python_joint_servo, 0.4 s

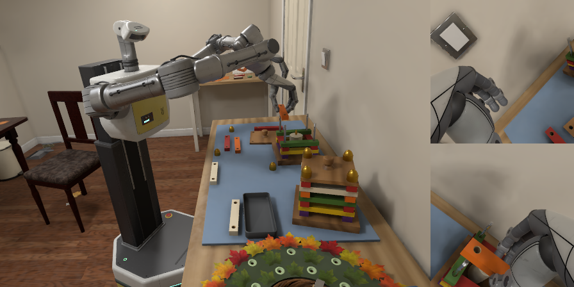R joints 102 26 -74 70 -101 67 -138, 668 148 209, 0 0 -100, 89 46 0, 19, tips 16 32 134, 25 67 135, 6 67 135, -12 66 132. L joints 64 103 -46 130 80 -73 61, 545 425 260, 0 0 -100, -98 -17 0, 60, tips 12 -13 134, 25 -89 136, 7 -89 136, -11 -89 132. Torso joints 648. Base. Camera 954 -881 558, -46 78 -42, 88 47 -8
right.servo_j([1.780, 0.451, -1.287, 1.217, -1.764, 1.161, -2.406])
right.gripper.move(0.019)
right.move_thumb(0.016, 0.032, 0.134)
right.move_index(0.025, 0.067, 0.135)
right.move_middle(0.006, 0.067, 0.135)
right.move_ring(-0.012, 0.066, 0.132)
left.servo_j([1.109, 1.799, -0.804, 2.274, 1.396, -1.266, 1.067])
left.gripper.move(0.060)
left.move_thumb(0.012, -0.013, 0.134)
left.move_index(0.025, -0.089, 0.136)
left.move_middle(0.007, -0.089, 0.136)
left.move_ring(-0.011, -0.089, 0.132)
torso.move(0.648)
base.move(0.000, 0.000, 0.000)

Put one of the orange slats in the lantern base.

right.servo_j([1.745, 0.448, -1.300, 1.231, -1.782, 1.125, -2.419])
right.gripper.move(0.004)
right.move_thumb(0.015, 0.052, 0.127)
right.move_index(0.023, 0.055, 0.131)
right.move_middle(0.006, 0.061, 0.133)
right.move_ring(-0.011, 0.063, 0.131)
left.servo_j([1.109, 1.800, -0.804, 2.275, 1.396, -1.265, 1.067])
left.gripper.move(0.061)
left.move_thumb(0.013, -0.013, 0.134)
left.move_middle(0.007, -0.088, 0.136)
